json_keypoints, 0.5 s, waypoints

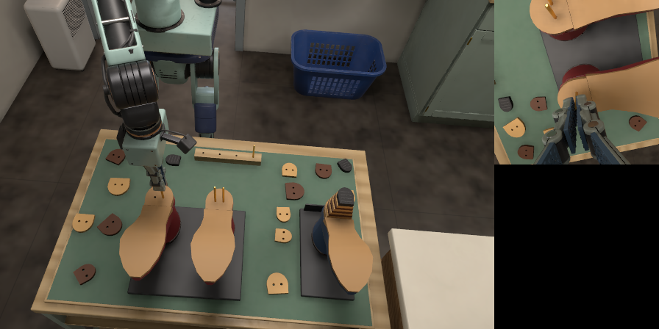R 622 116 239, 0 0 -100, 100 2 0, 3. Base. Camera 1050 302 932, -58 0 -82, -6 100 5
{"arm": {"points": [622.0, 115.7, 359.5, 610.5, 115.7, 239.5, 633.6, 116.2, 239.5]}, "base": [0.0, 0.0, 0.000]}

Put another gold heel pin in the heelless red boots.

{"arm": {"points": [621.9, 115.8, 351.5, 612.0, 115.7, 231.5, 632.0, 116.2, 231.5]}, "base": [-0.3, 0.1, 0.000]}
